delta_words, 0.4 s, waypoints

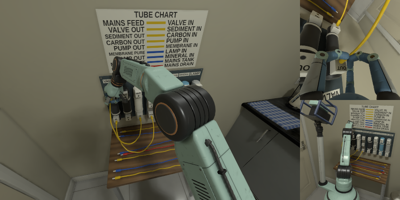R -232 387 512, -46 88 13, -85 -39 -35, 0, tips 0 -11 133, 1 4 133, -8 5 133. Base. Head -8 36. Camera 1547, 0 58 81, 100 0 0

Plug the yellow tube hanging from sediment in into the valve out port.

R down 1 near 3 tipaway 0 open 36t500528471i469478449m531482455 B501500499 E500500
